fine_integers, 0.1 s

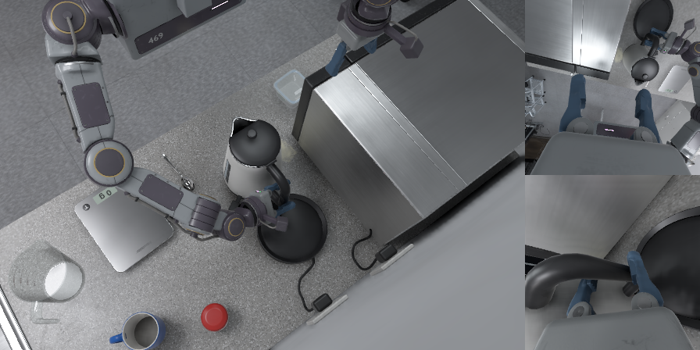R 466 -7 114, 2 92 -39, 79 -25 -56, 41. L 399 146 459, 0 0 -100, 0 -100 0, 72. Base. Camera 668 -270 1077, -27 24 -93, 58 81 4
46551,-692,11383,-18226,-8857,-6041,4125,39903,14559,45922,31415,4,1,7200,0,0,0

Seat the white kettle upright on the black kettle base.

46451,-694,11433,-18246,-8644,-5766,3255,39899,14553,45917,31415,2,0,7200,-12,0,0
